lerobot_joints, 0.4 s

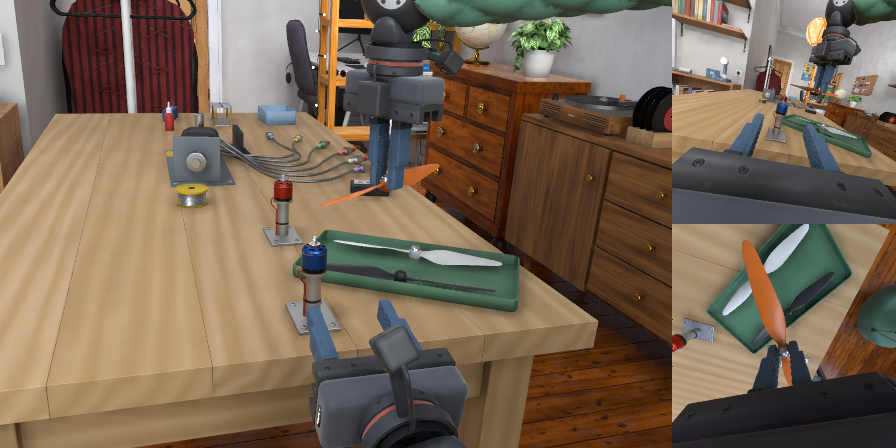R joints 101 16 -107 65 -75 82 -65, 974 -29 147, 0 0 -100, -94 -35 0, 16. L joints 4 -7 -7 119 11 -23 164, 789 110 74, 97 -18 18, -18 -98 0, 56. Torso joints 587. Camera 349 353 341, 84 -43 -33, -44 -90 4
{"right_j1.pos": 100.7, "right_j2.pos": 16.2, "right_j3.pos": -107.0, "right_j4.pos": 64.5, "right_j5.pos": -74.8, "right_j6.pos": 81.5, "right_j7.pos": -64.8, "right_grip.pos": 14, "left_j1.pos": 3.7, "left_j2.pos": -6.6, "left_j3.pos": -6.7, "left_j4.pos": 118.6, "left_j5.pos": 10.8, "left_j6.pos": -23.2, "left_j7.pos": 164.4, "left_grip.pos": 51, "t1.pos": 587.1}

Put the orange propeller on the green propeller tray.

{"right_j1.pos": 101.2, "right_j2.pos": 16.8, "right_j3.pos": -109.1, "right_j4.pos": 63.8, "right_j5.pos": -73.3, "right_j6.pos": 80.4, "right_j7.pos": -49.2, "right_grip.pos": 0, "left_j1.pos": 3.7, "left_j2.pos": -6.6, "left_j3.pos": -6.7, "left_j4.pos": 118.6, "left_j5.pos": 10.8, "left_j6.pos": -23.2, "left_j7.pos": 164.3, "left_grip.pos": 51, "t1.pos": 587.4}
